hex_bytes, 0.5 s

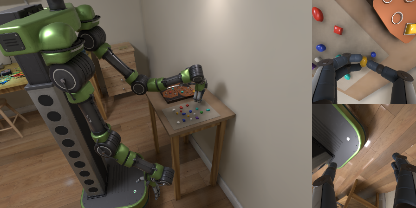R -149 1049 606, -30 95 5, 80 28 -53, 126, tips 0 -75 146, 12 74 147, -12 74 147. L 219 696 985, 0 100 -1, 56 1 83, 9, tips 0 14 129, 12 -12 130, -12 -12 131. Base. Camera 1505, -5 58 81, 100 9 0

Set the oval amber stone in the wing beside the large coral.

800800800800800800000800800800800800800800800800D588587408D5824B63F62800800800800800800800800800800800800
